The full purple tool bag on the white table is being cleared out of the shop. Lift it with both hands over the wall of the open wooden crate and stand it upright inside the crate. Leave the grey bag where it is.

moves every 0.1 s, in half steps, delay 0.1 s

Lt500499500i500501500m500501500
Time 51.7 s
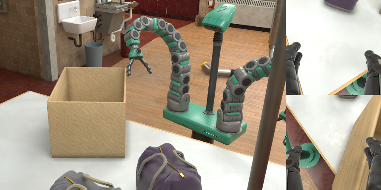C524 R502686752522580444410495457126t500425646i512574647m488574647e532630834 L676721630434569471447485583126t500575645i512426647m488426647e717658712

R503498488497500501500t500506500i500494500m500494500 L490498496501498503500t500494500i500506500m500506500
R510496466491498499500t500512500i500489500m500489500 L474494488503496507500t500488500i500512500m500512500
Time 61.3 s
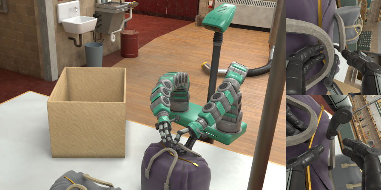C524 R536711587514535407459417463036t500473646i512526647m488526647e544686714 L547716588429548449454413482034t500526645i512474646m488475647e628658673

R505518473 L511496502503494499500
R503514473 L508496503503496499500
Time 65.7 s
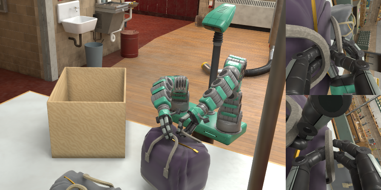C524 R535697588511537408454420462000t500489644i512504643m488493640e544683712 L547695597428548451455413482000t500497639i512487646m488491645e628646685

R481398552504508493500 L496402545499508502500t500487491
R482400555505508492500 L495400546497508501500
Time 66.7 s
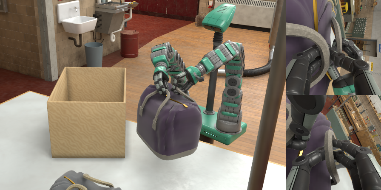C524 R527654619501541409439428467000t500489644i512504643m488493640e545651738 L540653625419545462455411490000t500496638i512487646m488490645e629630706

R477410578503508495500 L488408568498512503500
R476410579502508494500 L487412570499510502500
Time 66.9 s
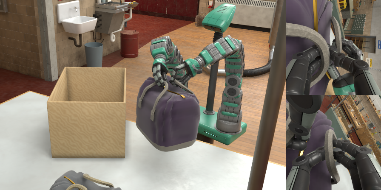C524 R526649624499541409437429468000t500490644i512504643m488493640e545648740 L539647630417543464456410492000t500496638i512487646m488490645e629629707

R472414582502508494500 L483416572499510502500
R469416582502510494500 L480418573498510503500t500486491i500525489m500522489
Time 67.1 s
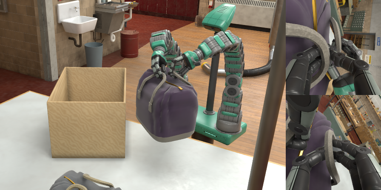C524 R523640634496542409435430471000t500490644i512504643m488493640e545641750 L536637639416543468456410494000t500496638i512487646m488491645e629625712

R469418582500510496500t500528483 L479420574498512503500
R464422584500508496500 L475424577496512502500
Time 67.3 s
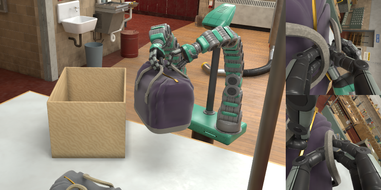C524 R520633642493541409433431474000t500490644i512504643m488493640e545637756 L534631647414542471457410496000t500496638i512487646m488491645e628624715

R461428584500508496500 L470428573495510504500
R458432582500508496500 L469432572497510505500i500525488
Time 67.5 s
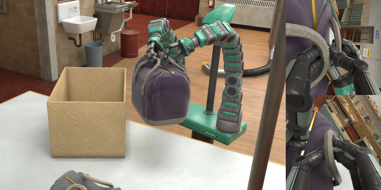C524 R517629648492542410431432475000t500490644i512504643m488493640e544635758 L531626652413541473458409498000t500495638i512487646m488491645e627623717

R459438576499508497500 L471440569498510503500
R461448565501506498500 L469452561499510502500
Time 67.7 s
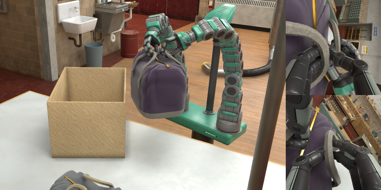C524 R513623656489541410430432478000t500490644i512504643m488493640e543632764 L527621659411539475459409500000t500495639i512487646m488491645e626622719

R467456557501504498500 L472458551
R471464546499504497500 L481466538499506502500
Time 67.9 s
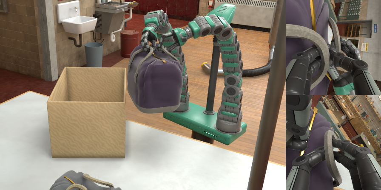C524 R509620662487542410430432479000t500490644i512504643m488493640e542630769 L523618666411539478460409501000t500495638i512487646m488491645e624621721

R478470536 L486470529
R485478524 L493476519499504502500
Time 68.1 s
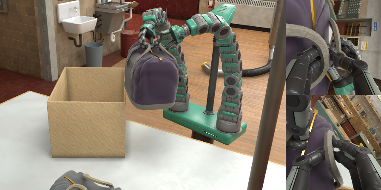C524 R507618666485541410429432481000t500490644i512504643m488493640e541629772 L521616669410539480460408501000t500495638i512487646m488491645e622621722

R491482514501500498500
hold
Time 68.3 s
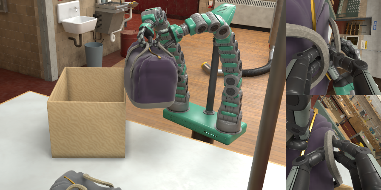C524 R505617668485541410429432481000t500490644i512504643m488493640e540628773 L520615671410538481461408502000t500495638i512487646m488491645e622621722

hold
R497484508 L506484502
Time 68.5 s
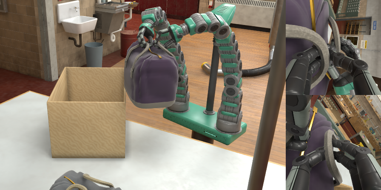C524 R505617668485541410429432481000t500490644i512504643m488493640e540629773 L520615671410538481461408502000t500495638i512488646m488491645e622621722

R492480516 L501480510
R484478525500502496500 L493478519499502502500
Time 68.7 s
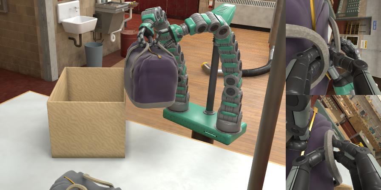C524 R505617668485541410429432481000t500490644i512504643m488493640e540628773 L519614671410538481461408502000t500495638i512488646m488491645e621621722

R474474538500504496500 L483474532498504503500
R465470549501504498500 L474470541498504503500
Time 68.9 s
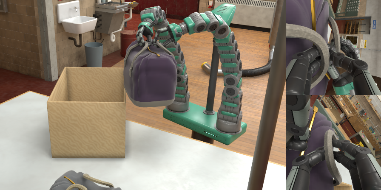C524 R503616670484541410428433482000t500490644i512504643m488493640e540628774 L518614673409537481462408502000t500495638i512488645m488491645e621621723

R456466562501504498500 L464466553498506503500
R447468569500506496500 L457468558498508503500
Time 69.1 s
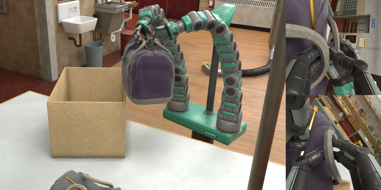C524 R500614675483541411428432483000t500490644i512504643m488493640e539627777 L514612678408536482463407503000t500495638i512488645m488491645e619621724

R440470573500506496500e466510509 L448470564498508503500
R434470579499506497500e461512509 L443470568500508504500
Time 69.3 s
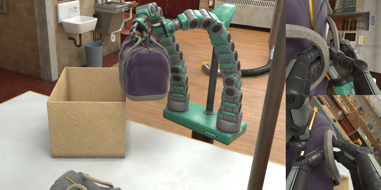C524 R492612684480541411427433485000t500490644i512504643m488493640e535627782 L507610686408535486464407505000t500495638i512488645m488491645e614622725

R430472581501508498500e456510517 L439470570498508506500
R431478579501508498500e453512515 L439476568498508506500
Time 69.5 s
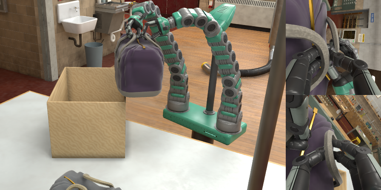C524 R485611692477541411427433488000t500490644i512504643m488493640e532626787 L500608694407534488465406506000t500494638i512488645m488491645e609624726

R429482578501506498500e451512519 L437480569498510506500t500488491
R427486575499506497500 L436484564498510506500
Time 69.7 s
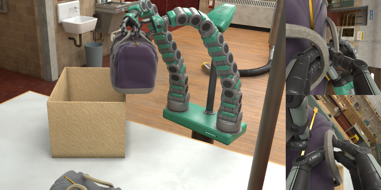C524 R478610699475541412427433490000t500490644i512504643m488493640e529626791 L493607701406532491467406507000t500494638i512488645m488491645e603626726

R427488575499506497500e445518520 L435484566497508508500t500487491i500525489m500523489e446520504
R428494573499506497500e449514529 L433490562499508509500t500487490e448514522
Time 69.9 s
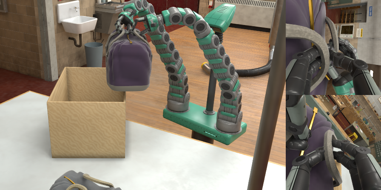C524 R470610706473540413426433492000t500490644i512503643m488493640e524627794 L485607707405530493469405508000t500495638i512488645m488492645e597629725

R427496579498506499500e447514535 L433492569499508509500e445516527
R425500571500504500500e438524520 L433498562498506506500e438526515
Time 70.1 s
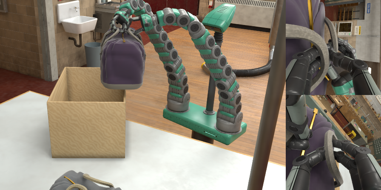C524 R462611714470540413426433494000t500490644i512504643m488493640e521627800 L477608714404527496472404509000t500494638i512488646m488492645e591630729

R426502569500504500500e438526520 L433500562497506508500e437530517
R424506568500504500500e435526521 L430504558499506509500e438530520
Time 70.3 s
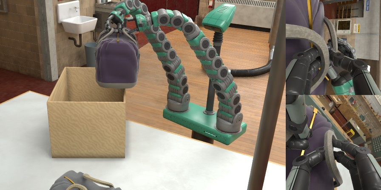C524 R454612720468539414427432496000t500490644i512503643m488493640e516628804 L469609721403525498475404510000t500494638i512489646m488492645e584633731

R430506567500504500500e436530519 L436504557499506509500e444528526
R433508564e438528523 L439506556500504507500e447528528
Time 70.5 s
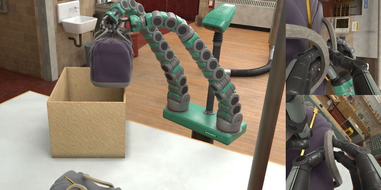C524 R449614725467539414427432497000t500490644i512504643m488493640e514629806 L463611725403523500477403510000t500494638i512489646m488492645e581635732

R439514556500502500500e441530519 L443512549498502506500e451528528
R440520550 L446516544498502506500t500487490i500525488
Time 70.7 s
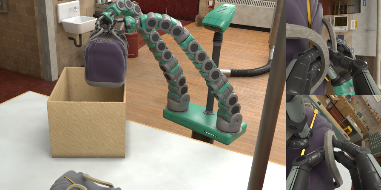C524 R441616732465539415427431498000t500490644i512504643m488493640e510630809 L456613731402521501480403510000t500494638i512489646m488492645e575637736

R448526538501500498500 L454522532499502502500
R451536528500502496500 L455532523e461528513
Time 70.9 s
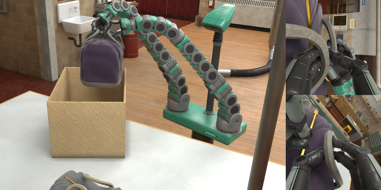C524 R434620737465539415427431498000t500490644i512503643m488493640e503634812 L449617736402520502481402510000t500494638i512489646m488493645e567643739

R455548519502500494500 L461544513498500496500e475516517
R460554515503500492500 L464550508497500493500e475520513
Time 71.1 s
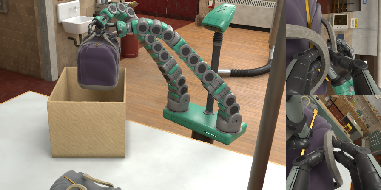C524 R429626739465540415426432499000t500490644i512503643m488493640e502636814 L444623738402520502480403510000t500494638i512489645m488493645e565644741

R460564510503500492500 L464558505498500492500e469528504
R461566513503500492500 L467562508498500492500e470530502
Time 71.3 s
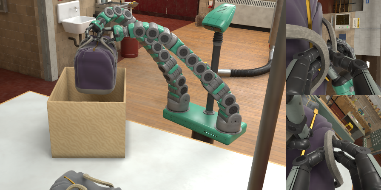C524 R424634739466541415425434499000t500490644i512504643m488493640e500637816 L439631739403523502477403510000t500494638i512489645m488493645e562647742

R462572512 L467568508497498489500e470530502
R461578509503500495500 L468574506497498489500
